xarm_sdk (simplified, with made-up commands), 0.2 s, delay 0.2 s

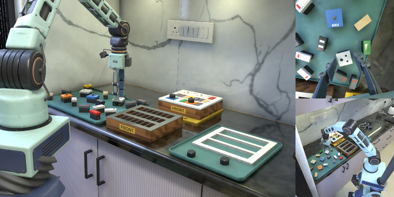R 551 -123 50, 0 0 -100, 100 -5 0, 56. Base. Camera -719 -489 421, 94 18 -28, 19 -98 3
arm.set_servo_cartesian([550.7, -123.4, 50.1, 179.8, -0.1, 87.4])
arm.set_gripper_position(344)
base.move(0.0, 0.0, 0.0)

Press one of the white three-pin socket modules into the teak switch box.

arm.set_servo_cartesian([550.6, -123.1, 49.7, 179.7, -0.1, 87.4])
arm.set_gripper_position(220)
base.move(-0.2, -0.2, 0.0)
